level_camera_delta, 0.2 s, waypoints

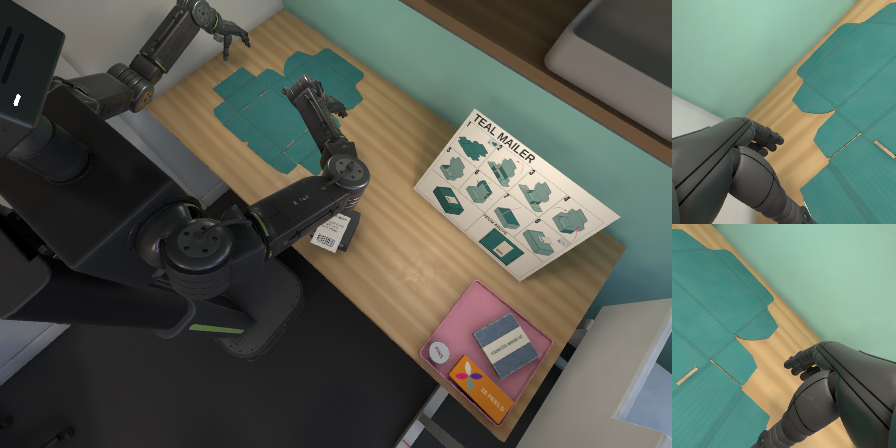R -23 812 637, -3 100 -9, 67 8 73, 81, tips 13 -10 103, 18 89 104, 3 90 105, -11 90 102, -24 88 86. L -333 813 924, -8 100 -4, -67 -8 -74, 81, tips 13 10 103, 18 -89 104, 3 -90 105, -11 -90 102, -24 -88 86. Base. Camera 1736, 1 94 34, 100 -1 0

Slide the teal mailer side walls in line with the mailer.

R501517499t500500500 L501517500500501500500
